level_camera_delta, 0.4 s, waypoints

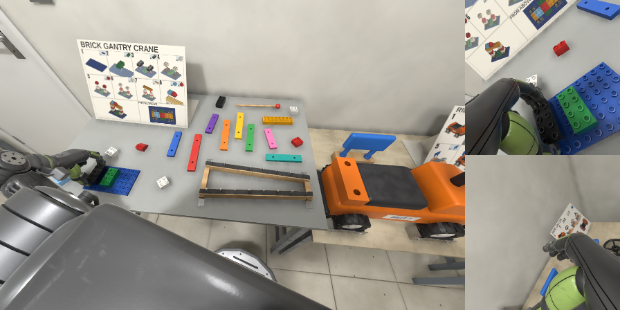R 409 84 205, -17 49 86, 99 5 16, 96, tips 15 -12 123, 21 106 124, 4 106 125, -13 107 122, -28 104 102. L -467 531 303, 0 100 0, -16 0 -99, 58, tips 15 -11 124, 24 -83 125, 7 -83 125, -10 -43 56, -22 -42 51. Base. Head 23 54. Camera 1362, 0 81 58, 100 0 0

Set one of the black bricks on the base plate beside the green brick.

R500500500 L502501500500500500485t502469494i499516498m499515497r500500500l500500500 B500500500
